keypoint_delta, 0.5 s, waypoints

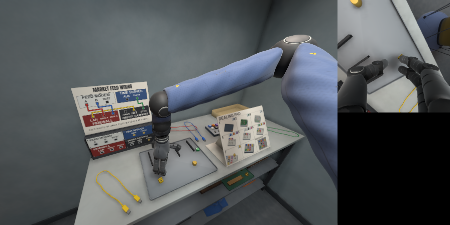R -31 509 384, 0 100 1, -25 1 -97, 26, tips 0 -25 177, 15 23 178, -15 23 178. Base. Camera 595, 0 46 89, 100 0 0

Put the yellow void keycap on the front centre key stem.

R489536480497500494501499503t500500500i500500500m500500500 B500500500
